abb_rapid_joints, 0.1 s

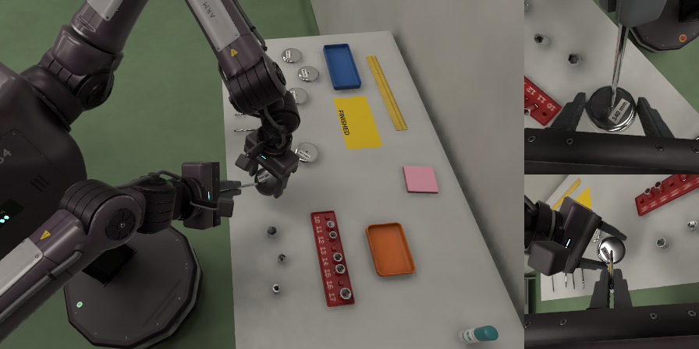R joints 107 4 -95 98 -41 2 -14, 404 259 1039, 12 70 -71, 47 -67 -58, 5. L joints -18 135 3 115 -46 36 -143, 419 346 955, -3 -15 -99, -98 18 0, 69. Torso joints 675. Camera 632 39 1623, -30 41 -86, 82 58 -1
T_ROB_R: MoveAbsJ [107.2,4.0,-94.5,98.4,-40.8,1.6,-13.9], vmax, fine, tool0;
T_ROB_R: g_MoveTo 4.9;
T_ROB_L: MoveAbsJ [-18.2,134.6,3.1,114.9,-46.2,36.3,-143.0], vmax, fine, tool0;
T_ROB_L: g_MoveTo 69.2;
Set_torso [675.2];

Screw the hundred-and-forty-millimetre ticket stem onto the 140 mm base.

T_ROB_R: MoveAbsJ [101.8,3.9,-89.1,97.4,-46.9,-1.0,9.1], vmax, fine, tool0;
T_ROB_R: g_MoveTo 0.0;
T_ROB_L: MoveAbsJ [-18.1,134.5,3.1,114.9,-46.2,36.4,-143.1], vmax, fine, tool0;
T_ROB_L: g_MoveTo 59.3;
